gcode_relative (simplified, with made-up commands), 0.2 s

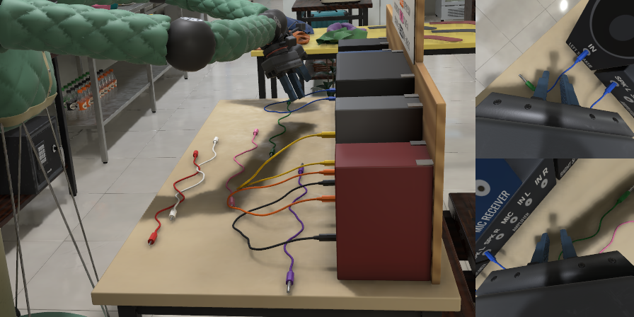R 804 265 104, 41 -28 -87, -58 -82 0, 23. L 810 549 95, 41 29 -86, 57 -82 0, 23. Base. Camera 946 -1605 567, -16 93 -32, 99 15 -7

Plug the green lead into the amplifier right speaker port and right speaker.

T1 G91 G1 X-7.3 Y-28.7 Z-1.8 A0.2 B0.0 C-8.0 S22.9
T2 G91 G1 X-5.7 Y2.5 Z0.3 A-0.1 B-0.1 C8.3 S22.8
